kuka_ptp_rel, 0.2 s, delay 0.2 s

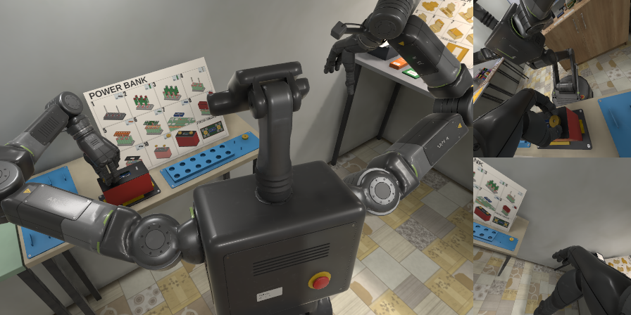R joints 136 67 -67 116 -79 110 -130, 360 -298 339, 0 0 -100, 100 0 0, 96, tips 15 -12 123, 21 106 124, 4 106 125, -13 107 122, -28 104 102. L joints 126 62 -118 86 135 -106 -117, 411 365 103, 0 0 -100, 77 64 0, 18, tips 17 -29 124, 24 -61 125, 7 -62 125, -10 -42 56, -22 -42 51. Torso joints 187. Base. Camera -308 160 761, 71 -18 -67, -27 -96 -2

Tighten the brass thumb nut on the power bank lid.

L: PTP_REL {A1 0.18, A2 1.45, A3 0.18, A4 0.22, A5 0.83, A6 2.12, A7 4.52}
L: GRIP(24.8)
L: SET_thumb({thumb_x 0.2, thumb_y 2.3, thumb_z 0.1})
L: SET_index({index_x 0.0, index_y -2.7, index_z 0.0})
L: SET_middle({middle_x 0.2, middle_y -3.5, middle_z 0.0})
